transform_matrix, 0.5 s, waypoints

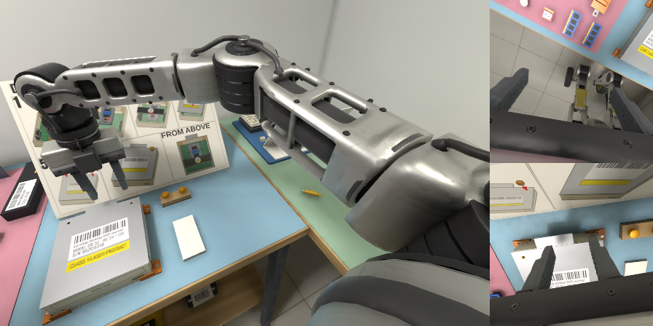R 531 -36 81, 0 0 -100, -15 -99 0, 46. L 371 253 256, 0 0 -100, 0 -100 0, 110. Head -40 38. Camera 106 -55 393, 60 -51 -62, -64 -77 0
right matrix: 0.989 -0.147 0.004 0.531 -0.147 -0.989 0.002 -0.036 0.004 -0.003 -1.000 0.081; gripper: 0.046
left matrix: 1.000 0.002 0.001 0.371 0.002 -1.000 -0.001 0.253 0.001 0.001 -1.000 0.256; gripper: 0.110
head: -0.696 0.664

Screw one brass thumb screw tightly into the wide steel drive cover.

right matrix: 0.994 0.111 0.000 0.497 0.111 -0.994 0.002 -0.126 0.000 -0.002 -1.000 0.076; gripper: 0.028
left matrix: 1.000 0.003 0.001 0.371 0.003 -1.000 0.000 0.253 0.001 0.000 -1.000 0.256
head: -0.694 0.664
